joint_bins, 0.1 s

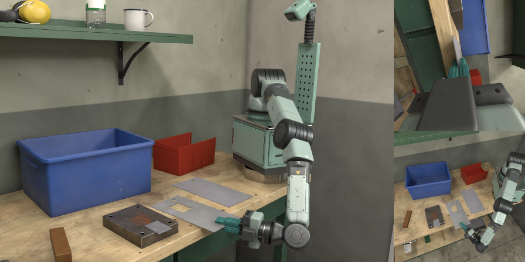R joints -73 107 -18 38 -53 97 53, 379 328 5, 69 -72 0, 0 -1 100, 5. Camera 863 1242 505, -39 -89 -21, -92 40 2

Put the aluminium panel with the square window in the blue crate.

126 118 127 144 128 124 130 0
